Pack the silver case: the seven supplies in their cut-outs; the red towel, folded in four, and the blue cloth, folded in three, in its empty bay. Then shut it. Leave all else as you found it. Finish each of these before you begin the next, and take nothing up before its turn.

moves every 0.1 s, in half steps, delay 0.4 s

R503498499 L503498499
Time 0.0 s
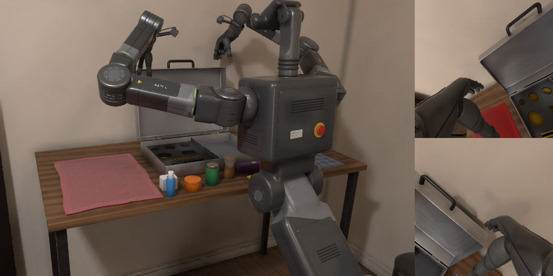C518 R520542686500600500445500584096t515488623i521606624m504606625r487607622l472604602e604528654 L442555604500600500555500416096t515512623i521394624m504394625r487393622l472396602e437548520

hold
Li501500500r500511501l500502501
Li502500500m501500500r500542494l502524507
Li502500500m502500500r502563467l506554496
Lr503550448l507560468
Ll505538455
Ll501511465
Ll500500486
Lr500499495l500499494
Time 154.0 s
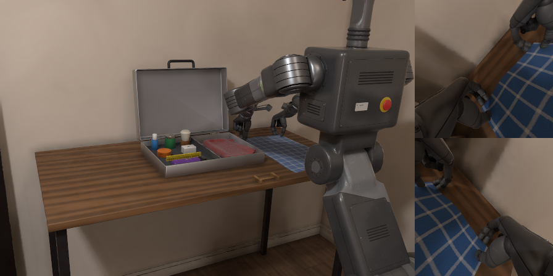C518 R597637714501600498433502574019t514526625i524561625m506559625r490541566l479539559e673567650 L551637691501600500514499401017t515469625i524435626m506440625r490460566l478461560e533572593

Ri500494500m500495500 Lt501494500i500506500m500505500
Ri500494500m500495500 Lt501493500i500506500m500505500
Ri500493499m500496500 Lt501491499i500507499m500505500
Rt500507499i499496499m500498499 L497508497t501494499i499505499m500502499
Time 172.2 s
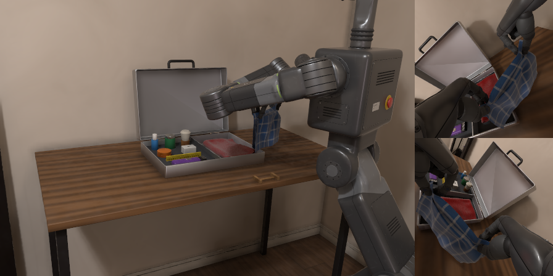C518 R574590655500600500403500526000t514538625i524549625m507553626r490543556l478542551e674547671 L554591615500600500561500421000t515460625i523446625m507447626r490457556l478458551e512565544

B500499511
hold
hold
hold
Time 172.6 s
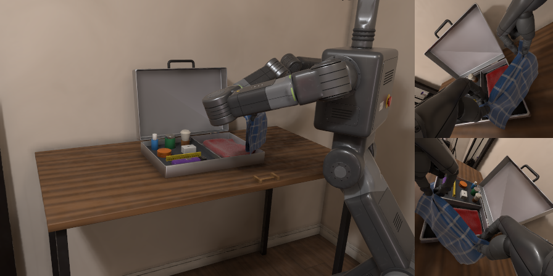C518 R562591649500600500401500514000t514538625i524549625m507553626r490543556l478542551e659547677 L546591607500600500571500429000t515460625i523446625m507447626r490457556l478458551e514565531

hold
hold
R502498505500496500500 L510498502500498500500e501494512
R504498515500492500500 L522498510500496500500e504484526
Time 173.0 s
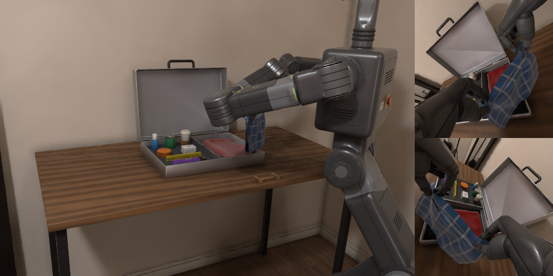C518 R562590649500600500401500513000t514538625i524549625m507553626r490543556l478542551e658547677 L546591607500600500571500430000t515460625i523446625m507447626r490457556l478458551e514565531

R508498530500486500500 L539498522500494500500e508470545
R510498542500478500500 L552498530500490500500e515454564
R506500551500470500500 L565498540500488500500e527438582
R501500557500466500500 L571500547500484500500e540430592
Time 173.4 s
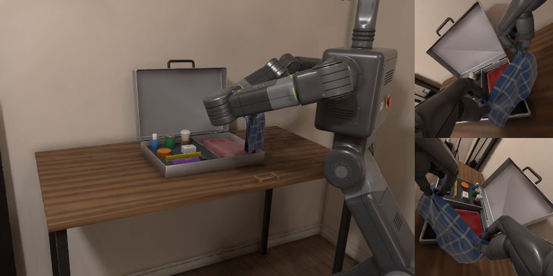C518 R562591650500600500401500511000t514538625i524549625m507553626r490543556l478542551e660547677 L548591607500600500572500431000t515460625i523446625m507447626r490457556l478458551e515564533

R494502557502462501500 L571502552502482501500e552434594
R488504552502462501500 L564506553502480501500e560444586
R477508542502460501500 L553508552501478498500e561460573
R468512536500460500500 L541512551501476498500e562482563
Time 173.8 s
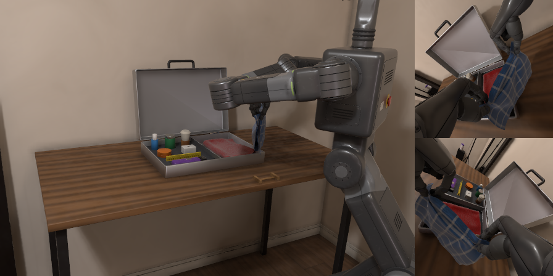C518 R563591660500600500400500492000t514538625i524549625m507553626r490543556l478542551e664545677 L560591616500600500578500437000t515460625i523446625m507447626r490457556l478458551e520552549

R458522525500464500500 L519520541500476500500
R451530516502470501500 L498530530500480500500
R448536503502478501500 L481536513502484501500
R449538492502486501500 L471540500502486501500e499534493
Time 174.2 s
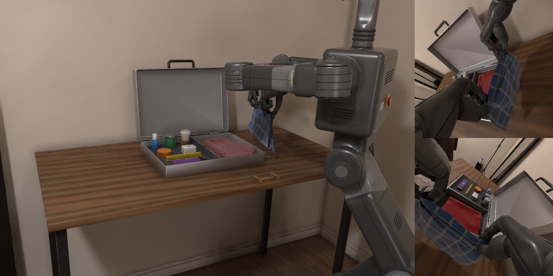C518 R559593670500600500406500465000t514538625i524549625m507553626r490543556l478542551e658547677 L572593627500600500586500450000t515460625i523446625m507447625r490457556l478458551e532544564

R451540482502492501500 L462540487500484500500e489536484
R453538477 L457540479500482500500
R452536474 L452536474500482500500
R451534472 L451534474500482500500
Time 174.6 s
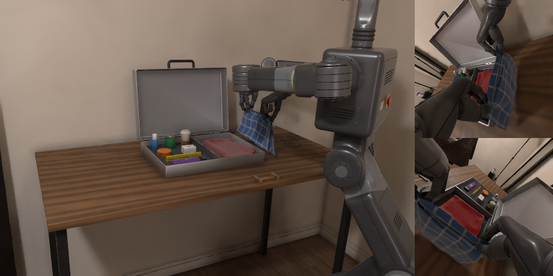C518 R549600672500600499413500450000t514538625i524549625m507553626r490543556l478542551e645552677 L569600632499600500592501461000t515460625i523445625m506447625r490457556l478458551e535549566

R449532471 L447532472502482501500
R448530470 L448530470502480501500
R447528472 L448530470500480500500
R448528470 L448528470500480500500
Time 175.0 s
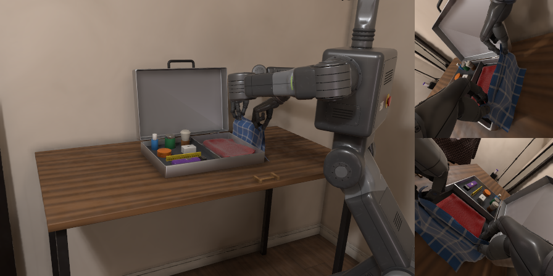C518 R539608668500600500414500449000t514538625i524549625m507553626r490543556l478542551e635557675 L559608627500600500596500473000t515460625i523446625m506447625r490457556l478458551e531554561

R448526470e445510480 L448528470500480500500e479510473
R448524470 L448526470500482500500e478498475
R447522472 L447524472500486500500e478494475
R449522471 L449520473500490500500e479498473
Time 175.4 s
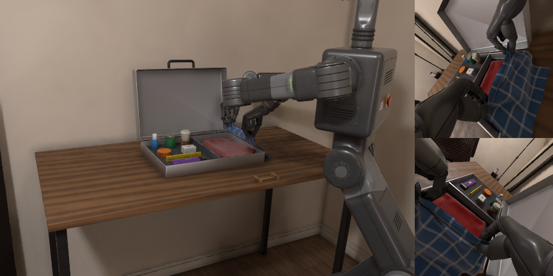C518 R528615662500600500414500449000t514538625i524549625m507553626r490543556l478542551e624561672 L548615622500600500599500487000t515460625i523446625m506447625r490457556l478458551e527559555

R455516473 L454516475
R459510475 L457512474
R460508478 L460510476
R461510478 L461510478
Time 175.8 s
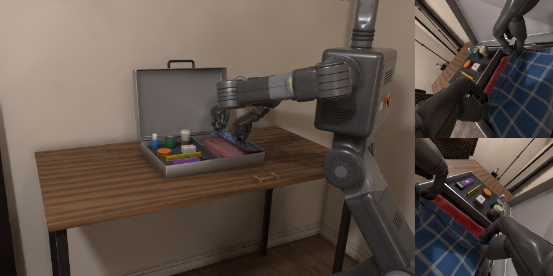C518 R518620657500600500414500449000t514538625i524549625m507553626r490543556l478542551e613562667 L538620617500600500600500497000t515460625i523446625m507447625r490457556l478458551e522558550

R471514482 L472514483
R482518487 L482518487
R490520493 L491520491
R495516496 L495516496
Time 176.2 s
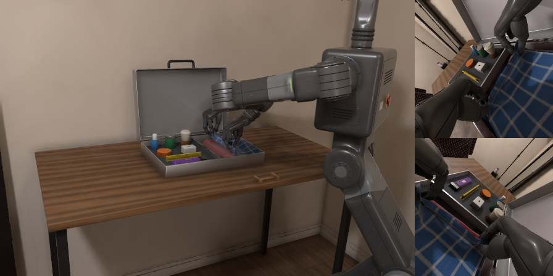C518 R509623652500600500414500449000t514538625i524549625m507553626r490543556l478542551e605564661 L529623612500600500600500498000t515460625i523446625m507447625r490457556l478458551e518559543

R499508497 L499508497
Rt502520492i497491496m499491495 L499502497
Rt502511496i499500500m499498498r500499502l500499501 Lt501492496i500500499m500501498r500501502l500501501
Rt501492499i501518502m499513499r500499504l501499503 Lt500510500i501487501m500486500r500501504l501501502
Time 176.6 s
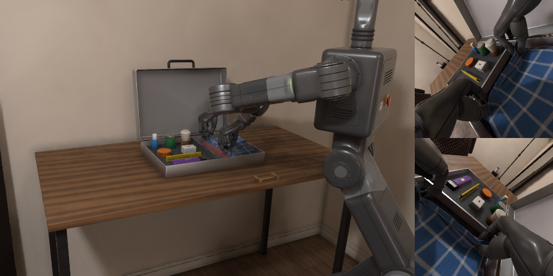C518 R506627651500600500414500449000t514538625i524549625m507553626r490543556l478542551e601566658 L526627611500600500600500497000t515460625i523446625m507447625r490457556l478458551e518561541

Rt501480499i501525500m499521499r500497507l501498507 Lt500522500i500480501m500482500r500503507l501502507
Rt501476500i500523500m500521500r500498507l501499504 Lt499525500i500480500m500479500r500502507l500502505
Rt500484500i499515498m500513500r500499505 Lt500516500r500501505l500501503
Rt500494500l500500502 Lt500506500l500500502
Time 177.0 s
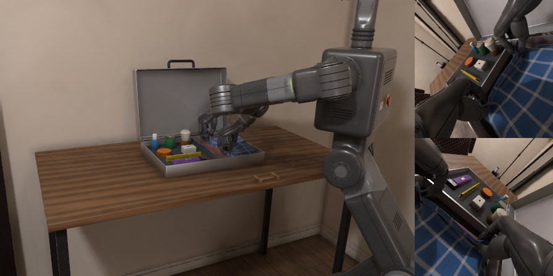C518 R506628651500600500414500449001t515539624i525553626m506556625r490542558l478541552e601566658 L526628611500600500600500498003t516460624i524442625m507444625r490458558l478459552e518561541

Ri499502500r500500502 Lt500501500i500499500r500500502
hold
Rl500500501 Ll501500501
R501496498i500501500m500501500 L501496498t500501500i500499500m500499500
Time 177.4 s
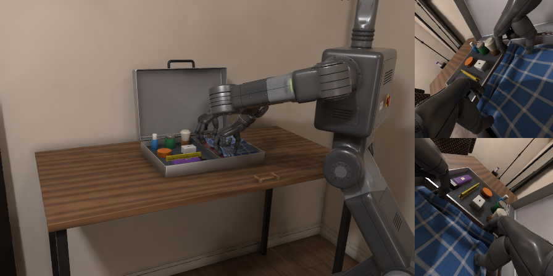C518 R506628651500600500414500449045t515516624i524577625m506577625r490540565l479540557e601566658 L526628611500600500600500498046t515484625i524423625m507423625r490460565l478461557e518561541

R501488498i500501500 L501488498
R501476498t500498500i500502500m500502500l501499501 L501478498t500502500i500498500m500498500
R501460498 L501462498e493476501
R501448498t500498500i500502500m500502500 L502450496t500503500i500498500m500498500e492468503
R503442497t500498500m500502500 L501442498t500502500
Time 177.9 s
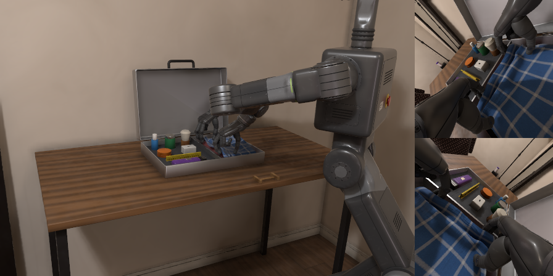C518 R506627651500600500414500449047t515516625i524578626m506578625r490540566l478540559e601566658 L526627611500600500600500498047t515484624i524422625m507422625r490460566l479461559e518561541

R502442496t500498500i500502500m500502500 L501444498t500502500i500498500m500498500
R502454496 L501454498
R501468498 L502468496
R501484498 L502482496
